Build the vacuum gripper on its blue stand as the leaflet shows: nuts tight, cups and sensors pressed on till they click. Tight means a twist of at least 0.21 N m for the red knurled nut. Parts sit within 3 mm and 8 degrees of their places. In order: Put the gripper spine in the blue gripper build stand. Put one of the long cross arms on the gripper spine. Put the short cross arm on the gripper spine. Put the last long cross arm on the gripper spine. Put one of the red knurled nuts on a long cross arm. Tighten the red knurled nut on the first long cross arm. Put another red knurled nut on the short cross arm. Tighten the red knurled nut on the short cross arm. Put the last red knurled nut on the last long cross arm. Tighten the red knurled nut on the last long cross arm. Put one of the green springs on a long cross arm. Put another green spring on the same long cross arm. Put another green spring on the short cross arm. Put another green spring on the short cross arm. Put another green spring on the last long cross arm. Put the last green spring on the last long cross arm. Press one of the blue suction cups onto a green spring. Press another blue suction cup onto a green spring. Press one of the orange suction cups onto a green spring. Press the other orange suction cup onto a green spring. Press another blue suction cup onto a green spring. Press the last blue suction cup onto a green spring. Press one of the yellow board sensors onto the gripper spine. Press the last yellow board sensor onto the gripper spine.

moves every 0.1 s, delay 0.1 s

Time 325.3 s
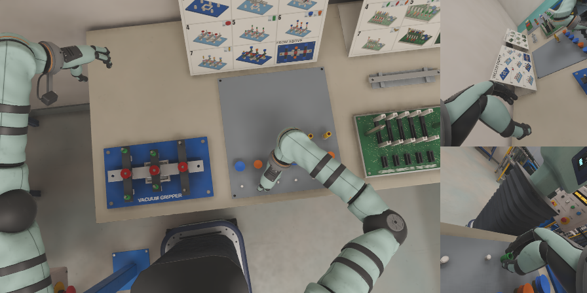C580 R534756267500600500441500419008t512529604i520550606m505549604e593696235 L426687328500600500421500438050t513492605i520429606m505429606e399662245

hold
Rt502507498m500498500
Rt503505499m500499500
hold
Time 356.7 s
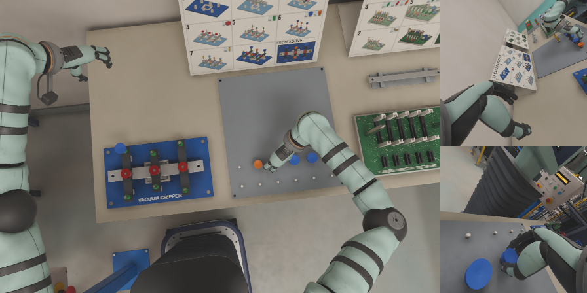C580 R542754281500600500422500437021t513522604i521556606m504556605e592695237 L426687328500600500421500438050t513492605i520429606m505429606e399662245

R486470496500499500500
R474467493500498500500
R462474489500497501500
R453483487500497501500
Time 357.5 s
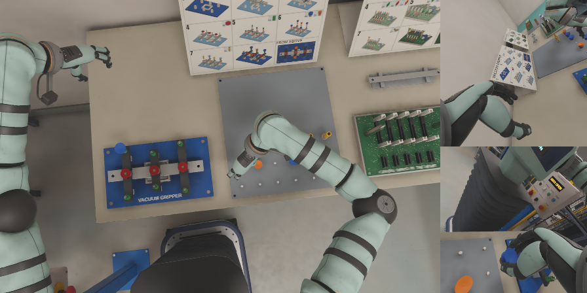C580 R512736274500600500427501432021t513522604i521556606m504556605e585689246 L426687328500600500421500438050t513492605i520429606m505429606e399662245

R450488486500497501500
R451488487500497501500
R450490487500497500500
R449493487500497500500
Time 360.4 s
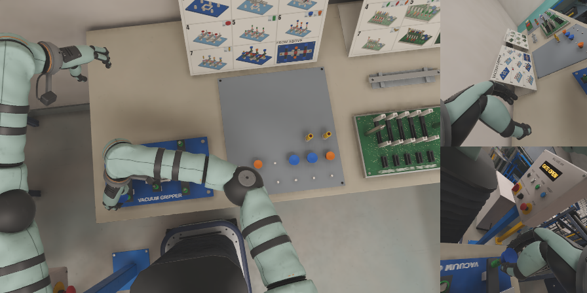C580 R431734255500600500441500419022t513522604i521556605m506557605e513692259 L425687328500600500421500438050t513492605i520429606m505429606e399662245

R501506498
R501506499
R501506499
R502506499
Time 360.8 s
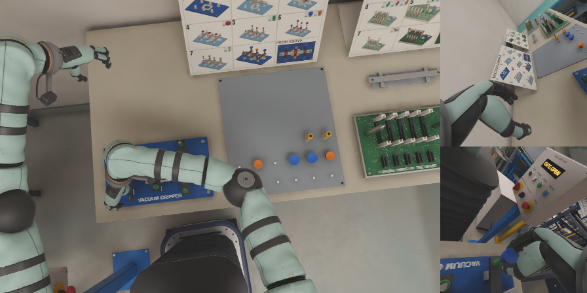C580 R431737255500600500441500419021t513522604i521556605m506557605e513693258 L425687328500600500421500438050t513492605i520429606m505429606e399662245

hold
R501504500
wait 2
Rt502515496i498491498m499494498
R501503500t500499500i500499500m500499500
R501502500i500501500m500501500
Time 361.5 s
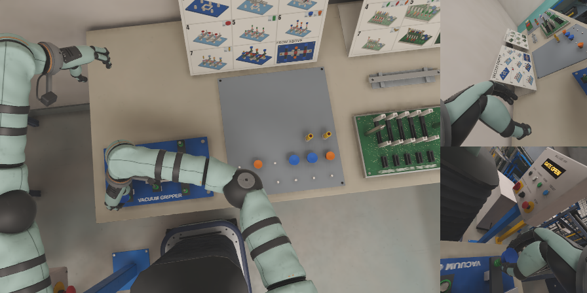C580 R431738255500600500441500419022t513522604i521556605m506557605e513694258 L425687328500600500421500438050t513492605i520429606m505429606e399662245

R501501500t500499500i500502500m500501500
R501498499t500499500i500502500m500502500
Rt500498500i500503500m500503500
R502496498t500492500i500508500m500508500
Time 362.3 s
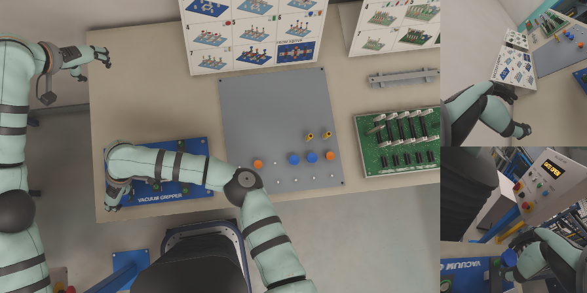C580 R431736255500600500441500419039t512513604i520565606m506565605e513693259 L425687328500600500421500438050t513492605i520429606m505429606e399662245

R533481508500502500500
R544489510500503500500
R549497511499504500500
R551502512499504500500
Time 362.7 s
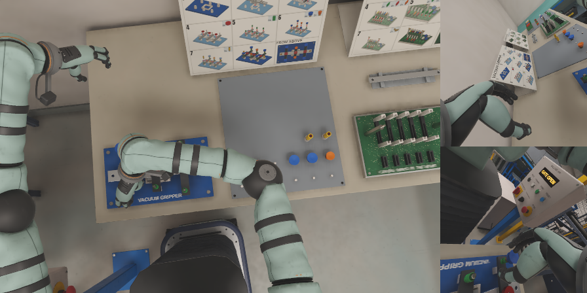C580 R444729258500600501438501421040t512513604i520566606m505565605e527690263 L425687328500600500421500438050t513492605i520429606m505429606e399662245

R550504512499504500500
R549505512499503499500
R549506512500503499500
R550507511500504499500
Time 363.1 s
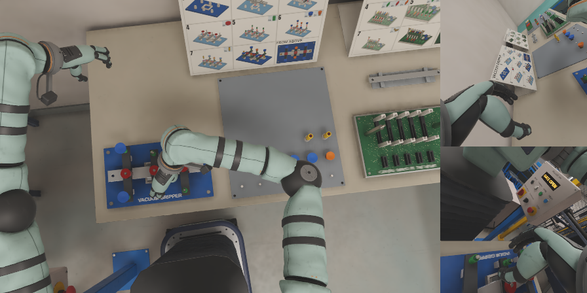C580 R466730264499600500434500425040t512513604i520566606m505565605e548692262 L425687328500600500421500438050t513492605i520429606m505429606e399662245

R550507511499504499500
R549509512499503499500
R548510512500503500500
R548511512500504500500
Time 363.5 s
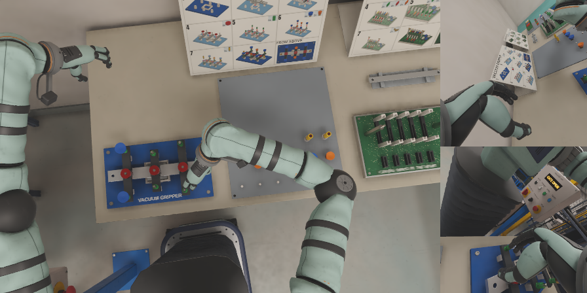C580 R487734269499600500430500429040t512513604i520566606m505565605e567693256 L425687328500600500421500438050t513492605i520429606m505429606e399662245

R548511511500504499500
R548511511500503499500
R547511511500503499500
R545512511500504499500
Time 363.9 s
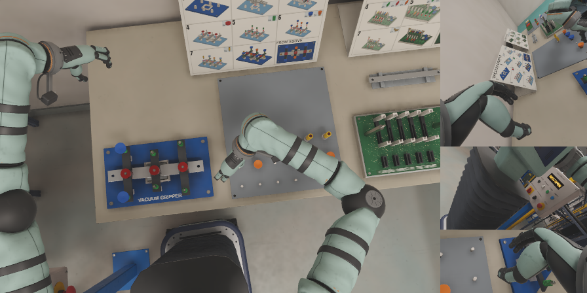C580 R512740275499600500425500434040t512513604i520566606m505565605e584692246 L426687328500600500421500438050t513492605i520429606m505429606e399662245

R541512510500503499500
R529512507500502499500
R515511503
R506507500
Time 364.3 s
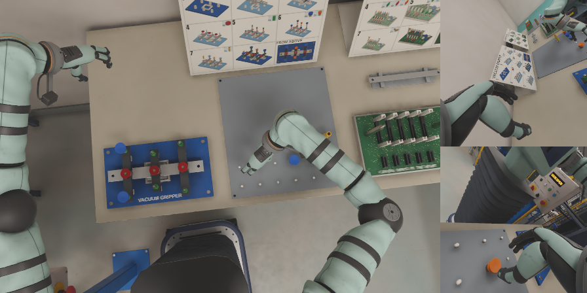C580 R527745279499600500423500437040t512513604i520566606m505565605e589692242 L426687328500600500421500438050t513492605i520429606m505429606e399662245

hold
hold
R499498499
R499499499
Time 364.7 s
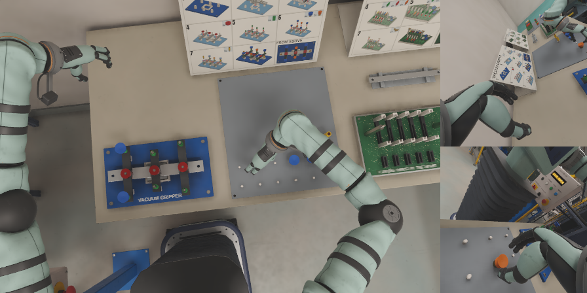C580 R528748280500600500422500437040t512513604i520566606m505565605e589693241 L426687328500600500421500438050t513492605i520429606m505429606e399662245

R498505499
R497512499500501500500
R498513499
R499512499
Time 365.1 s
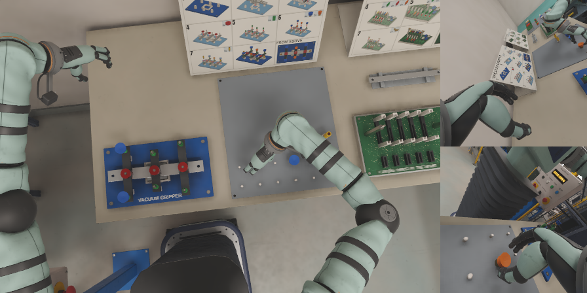C580 R528752280500600500422500437040t512513604i520566606m505565605e588696241 L426687328500600500421500438050t513492605i520429606m505429606e399662245

R499507499
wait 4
R499498498
hold
R499498499
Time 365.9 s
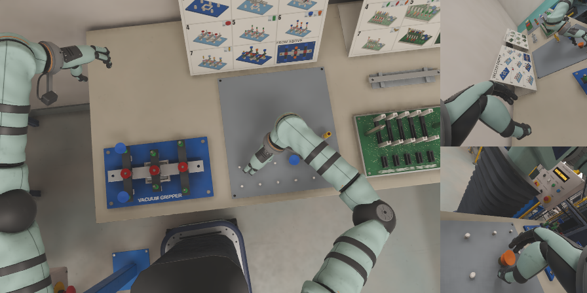C580 R527754280500600500422500438040t512513604i520566606m505565605e588697241 L426687328500600500421500438050t513492605i520429606m505429606e399662245

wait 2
Rt500503500i500497499m500498500
Rt500509500i500491499m500492500
Rt500512500i500488500m500489500
Rt500511500i500489500m500489500
Rt500510500i500490500m500490500
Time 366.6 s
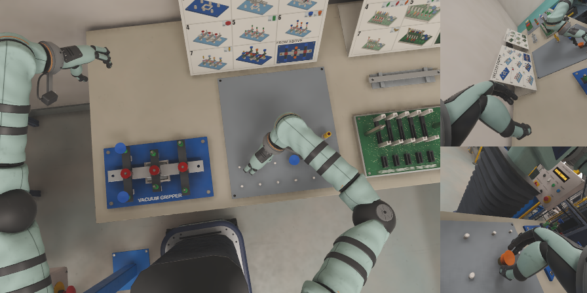C580 R527754280500600500422500438026t512520604i520558605m505559605e588697241 L426687328500600500421500438050t513492605i520429606m505429606e399662245

Rt501504499i499499499m500499499
Rt502515494i498495497m500496497
Rt504526489i498490496m499492495
Rt503526489i498487496m499489495
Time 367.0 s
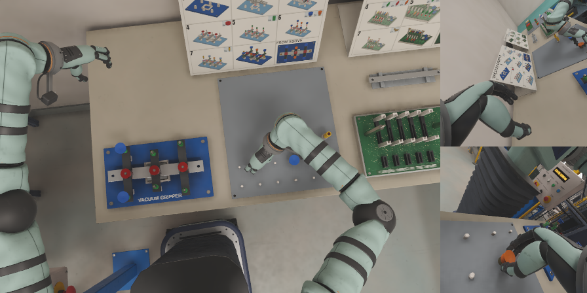C580 R527754280500600500422500438017t513524604i520555605m505554604e588697241 L426687328500600500421500438050t513492605i520429606m505429606e399662245

Rt503526490i498484495m499487495
Rt503525490
hold
hold
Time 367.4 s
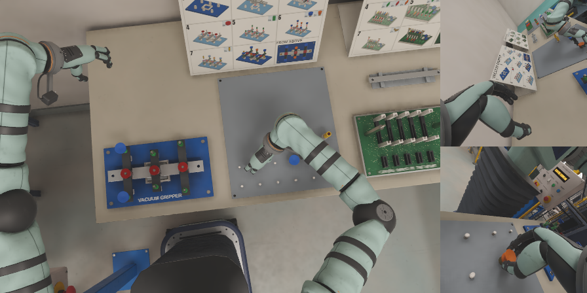C580 R527754280500600500422500438016t513525604i520555605m504553604e588697241 L426687328500600500421500438050t513492605i520429606m505429606e399662245

R498488499
R495478499
R482473500
R468471501
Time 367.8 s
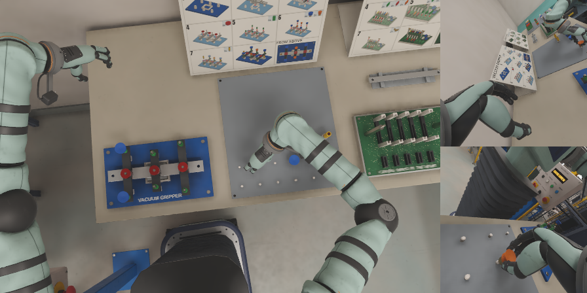C580 R526748280500600500422500438016t513525604i520554605m504552604e587693243 L426687328500600500421500438050t513492605i520429606m505429606e399662245

R458475503
R452480503
R450482503
R451482503
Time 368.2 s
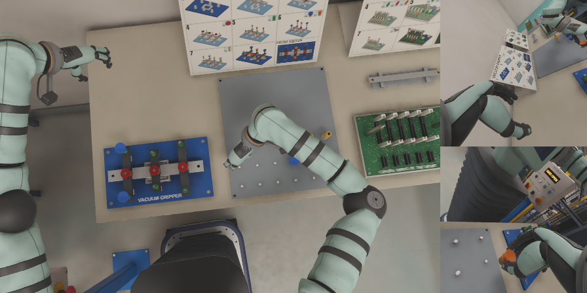C580 R509739281500600500422500437016t513525604i520554605m504552604e579692250 L426687328500600500421500438050t513492605i520429606m505429606e399662245

R451482503
R451483503t502526489m501489495
R451486503
R450489503501500501500
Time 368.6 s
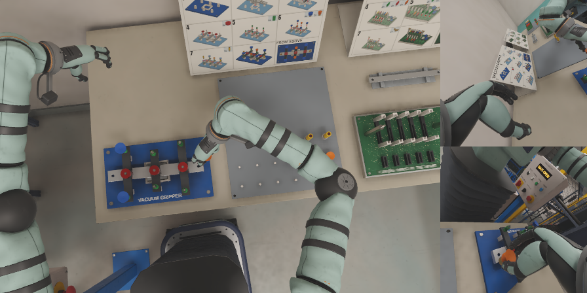C580 R487732283501600499422500437016t513525604i520554605m504552604e562690259 L426687328500600500421500438050t513492605i520429606m505429606e399662245

R449493503
R449496504
R450498503
R454501503
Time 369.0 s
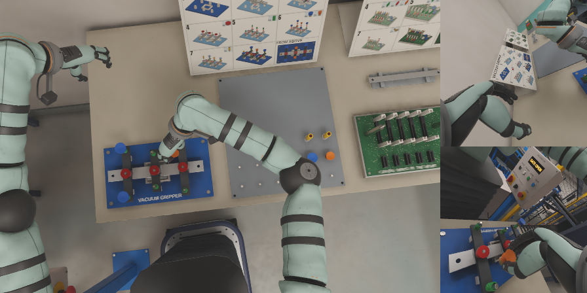C580 R464729286500600499422500437016t512525604i520554605m505553605e542688264 L425687328500600500421500438050t513492605i520429606m505429606e399662245

R467505502
R481508500
R493505500
R500501499
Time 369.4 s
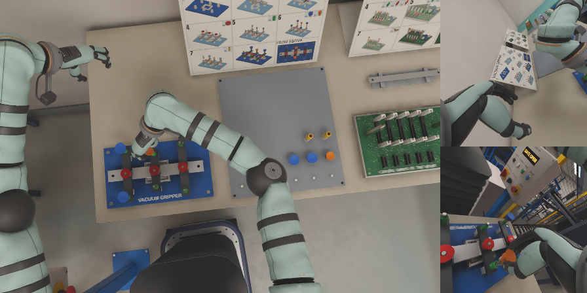C580 R448732287500600499422500437016t512525604i520554605m505553605e525688263 L425687328500600500421500438050t513492605i520429606m505429606e399662245

R502499499
hold
hold
hold
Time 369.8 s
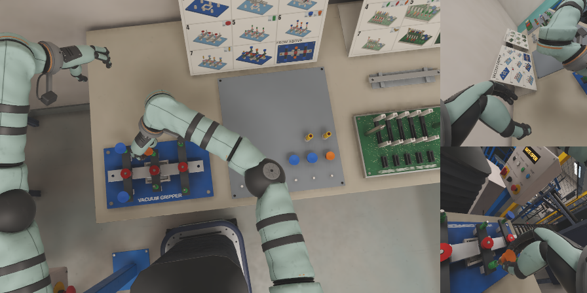C580 R448732287500600500422500437016t512525604i520554605m505553605e525688263 L425687328500600500421500438050t513492605i520429606m505429606e399662245

R502499499
hold
hold
hold
R502501499
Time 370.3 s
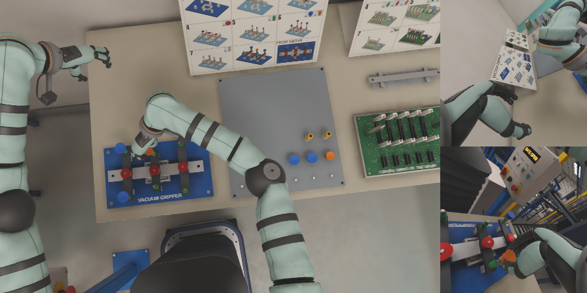C580 R448733287500600500422500437016t512525604i520554605m505553605e525689263 L425687328500600500421500438050t513492605i520429606m505429606e399662245

R502503499
R502505499
R501506499t504526489
R501506499
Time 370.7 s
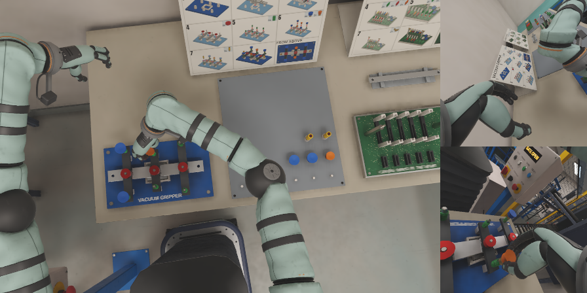C580 R449735287500600500422500437016t512525604i520554605m505553605e525690263 L425687328500600500421500438050t513492605i520429606m505429606e399662245

R501506499
R501505498
R501506498
hold
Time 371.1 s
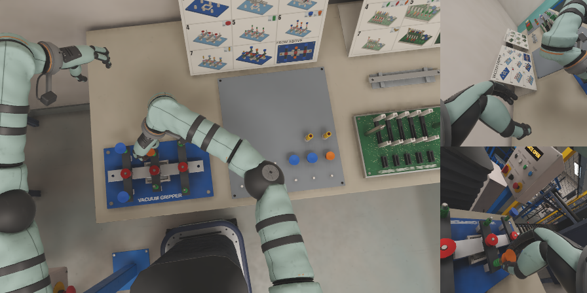C580 R449737287499600500422500438015t512525604i520554605m505553604e524691262 L425687328500600500421500438050t513492605i520429606m505429606e399662245

hold
hold
Rt502514496i499492498m500495498
R502503499t499500500i500499500m500499500
R501502499t500499500i500501500m500501500
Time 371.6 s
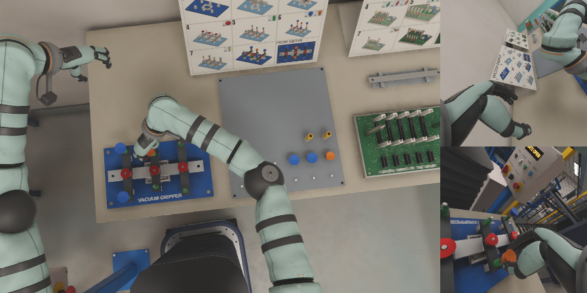C580 R449737287499600500422500438016t512525604i521554605m505553604e524691262 L425687328500600500421500438050t513492605i520429606m505429606e399662245

R501501499t500499500i500502500m500501500
R501498499t500499500i500503500m500502500
R501497498t500498500i500503500m500503500
R501496498t501491500i500508500m500509500
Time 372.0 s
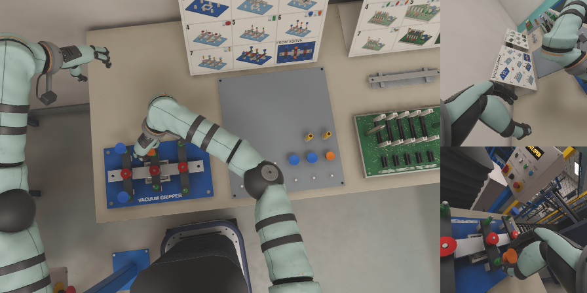C580 R449738287500600500422500437021t511522604i521556605m505555604e524691262 L425687328500600500421500438050t513492605i520429606m505429606e399662245

R501494498m500509501
R502487498
R505480499500501500500i499502500
R519479500500505500500
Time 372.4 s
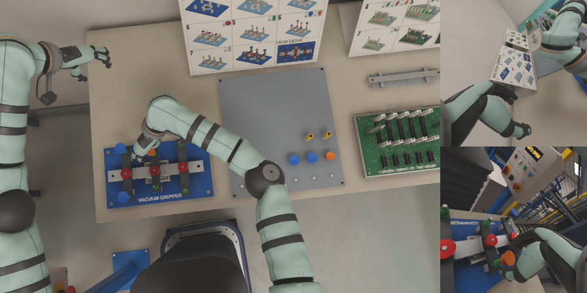C580 R449734287500600500422500438037t512514604i521564605m505564605e526689263 L425687328500600500421500438050t513492605i520429606m505429606e399662245

R534483499500509500500e543494505
R545491498499512500500i500501500
R552498498499514500500
R554502499499514500500
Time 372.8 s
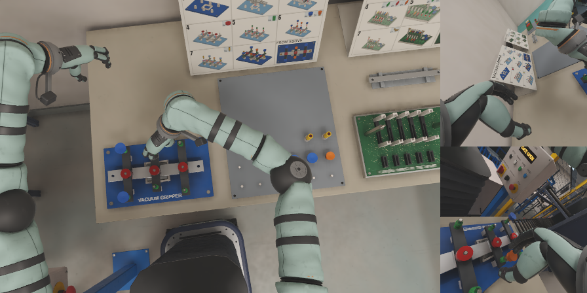C580 R465729287500600501413500450038t512514604i520564605m505564605e549688263 L425687328500600500421500438050t513492605i520429606m505429606e399662245

R553504499499514500500
R552504498499515500500
R552505498499515500500
R552505499500514499500
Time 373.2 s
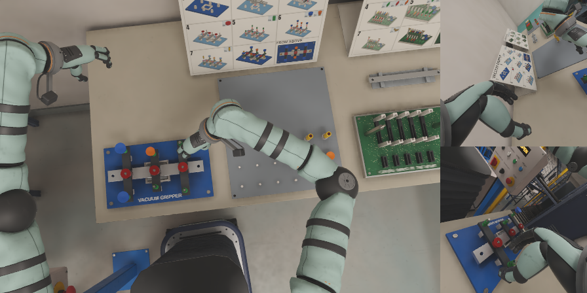C580 R485730287499600500405500468038t512514604i520565605m505564605e568689257 L426687328500600500421500438050t513492605i520429606m505429606e399662245

R552505499500514499500
R551505499499514500500
R551504499499514500500
R551504499500514500500
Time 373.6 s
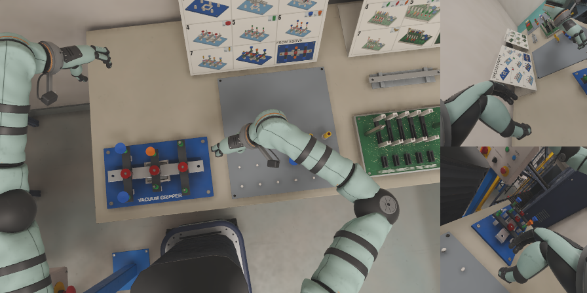C580 R508733287500600501400500490038t512514604i520565605m505564605e587687245 L426687328500600500421500438050t513492605i520429606m505429606e399662245

R551505498500514500500
R550505498499514499500
R550504499499514499500
R550504499500514500500
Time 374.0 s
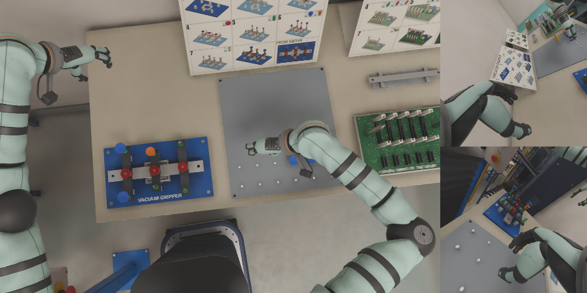C580 R532736286499600500401499512038t512514604i520565605m505564605e601682230 L426687328500600500421500438050t513492605i520429606m505429606e399662245

R551504499500515500500
R551504499500515499500
R550505498500514499500e509481480
R550504498500514499500
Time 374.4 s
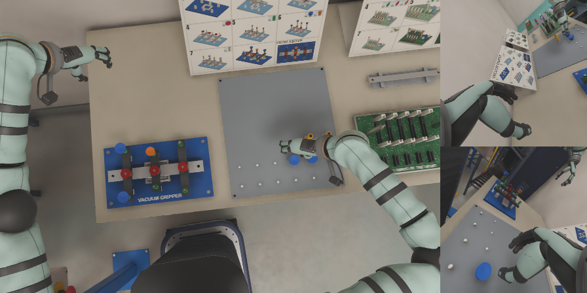C580 R558738286499600500407499537038t512514604i520565605m505564605e609672215 L426687328500600500421500438050t513492605i520429606m505429606e399662245

R550504499500514499500
R546507499500513499500
R539510498500511500500
R524514498500507500500
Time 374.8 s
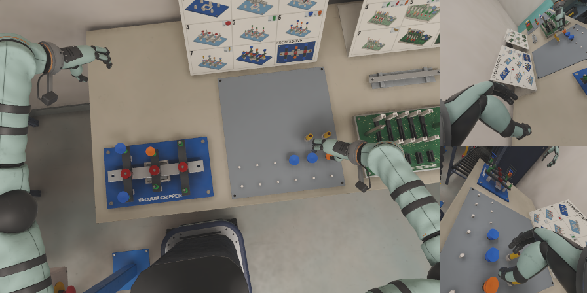C580 R577741286500600500416500554038t512514604i520565605m505564605e611668210 L426687328500600500421500438050t513492605i520429606m505429606e399662245

R510516499500503499500
R502509499
hold
hold
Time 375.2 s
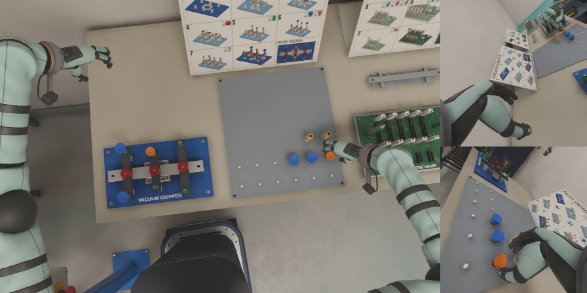C580 R584747286500600500419500559038t512514604i520565605m505564605e611671209 L426687328500600500421500438050t513492605i520429606m505429606e399662245

hold
hold
hold
R499498499
R498498499
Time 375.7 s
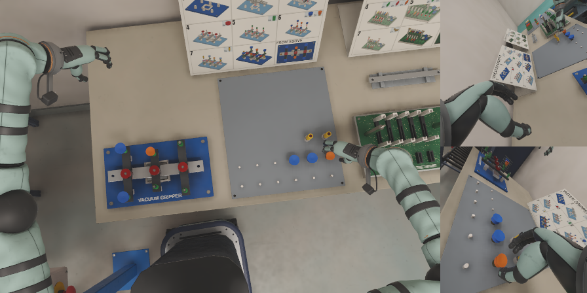C580 R584747286500600500419500559038t512514604i520565605m505564605e611671209 L426687328500600500421500438050t513492605i520429606m505429606e399662245

hold
hold
hold
R499505499
R498512499
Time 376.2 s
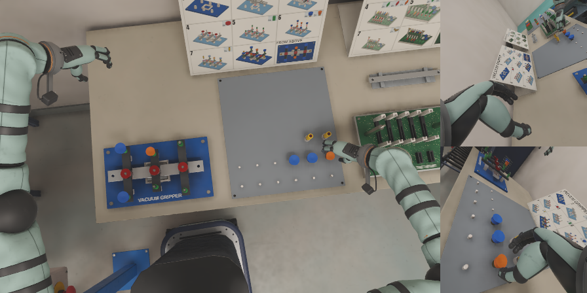C580 R584748286500600500419500559038t512514604i520565605m505564605e611672209 L426687328500600500421500438050t513492605i520429606m505429606e399662245

R498514500
R499512500
R499507499
R499501498
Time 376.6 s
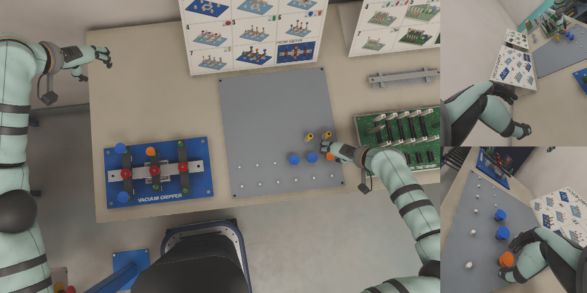C580 R583754287500600500419500559038t512514604i520565605m505564605e611677210 L426687328500600500421500438050t513492605i520429606m505429606e399662245

hold
hold
Rt501503500i500497500m500497500
Rt501508500i500492500m500491500
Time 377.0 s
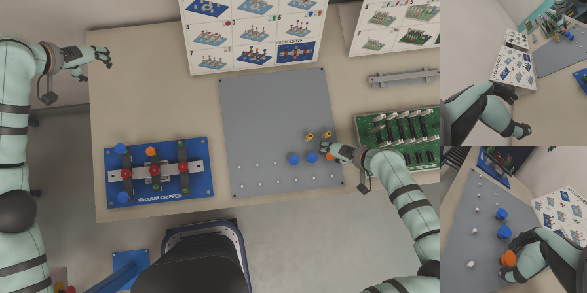C580 R583754286500600500419500559038t512514604i520565605m505564605e611677210 L426687328500600500421500438050t513492605i520429606m505429606e399662245

Rt500512500i500488500m500488500
Rt500511500i500488500m500488500
Rt500510500i500494500m500494500
Rt500503499i500498499m500497498
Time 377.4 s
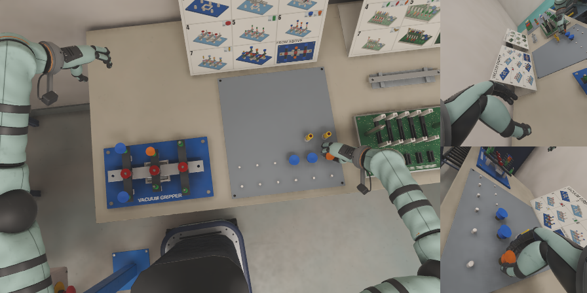C580 R583754286500600500419500559019t513522605i520554606m506554606e611677210 L426687328500600500421500438050t513492605i520429606m505429606e399662245

Rt502515495i499493497m499493496
Rt503525489i498488495m499487493
Rt503528488i498487495m499486493
Rt503528488i497485495m500485493
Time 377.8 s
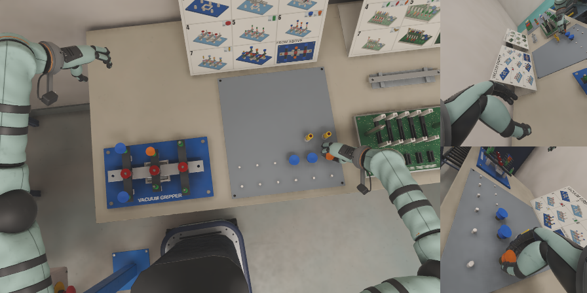C580 R583754286500600500419500559016t513525604i521553605m505553605e611677210 L426687328500600500421500438050t513492605i520429606m505429606e399662245

Rt503527489
hold
hold
R499488499
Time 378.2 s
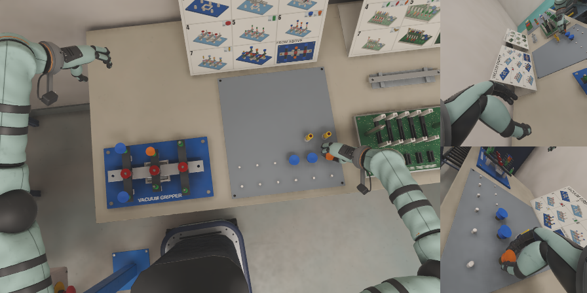C580 R583754286500600500419500559016t513524604i520553605m507553605e611677210 L426687328500600500421500438050t513492605i520429606m505429606e399662245

R499477499
R497466498500499500500
R491459497500497500500
R476468494500492500500e498480504
